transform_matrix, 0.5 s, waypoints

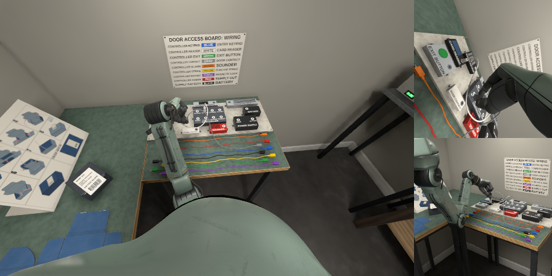R 607 251 1000, 33 -42 -85, 85 53 6, 0, tips 20 43 149, 23 69 150, 8 54 75, -14 52 67. Base. Head 14 53. Camera 102 18 1568, 58 14 -80, 23 -97 0
matrix: -0.423 0.845 0.326 0.607 0.735 0.531 -0.422 0.251 -0.530 0.061 -0.846 1.000; gripper: 0.000; thumb: 0.020 0.043 0.149; index: 0.023 0.069 0.150; middle: 0.008 0.054 0.075; ring: -0.014 0.052 0.067
base: 0.000 0.000 0.000
head: 0.236 0.926

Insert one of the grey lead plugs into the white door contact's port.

matrix: -0.332 0.803 0.495 0.641 0.507 0.594 -0.625 0.222 -0.796 0.043 -0.604 0.960; thumb: 0.024 0.063 0.142; index: 0.025 0.050 0.143
head: 0.234 0.926
